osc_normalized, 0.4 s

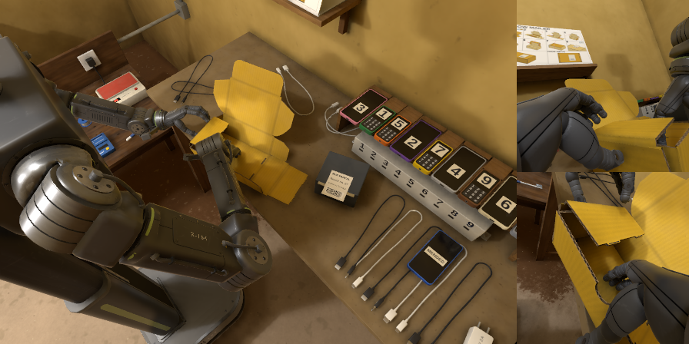R 377 -11 871, -13 -7 -99, 74 65 -14, 81, tips 13 -7 103, 18 89 104, 4 90 104, -10 90 102, -23 88 86. L 397 126 930, 44 -73 -52, -68 10 -72, 48, tips 13 -9 104, 18 -69 105, 3 -69 105, -10 -70 102, -23 -72 92. Base. Camera 167 -533 1668, 29 46 -84, 77 -64 -9

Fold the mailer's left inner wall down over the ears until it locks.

[-0.002, 0.000, 0.001, 0.000, 0.000, 0.000, -0.73, 0.000, 0.000, 0.000, 0.000, 0.000, 0.000, 0.000, 0.000, 0.000, 0.000, 0.000, 0.000, 0.000, 0.000, 0.000, 0.014, 0.042, -0.027, -0.200, 0.250, 0.333, -0.17, 0.000, 0.000, 0.000, 0.000, 0.000, 0.000, 0.000, 0.000, 0.000, 0.000, 0.000, 0.000, 0.000, 0.000, 0.000, 0.000, 0.000, 0.000]
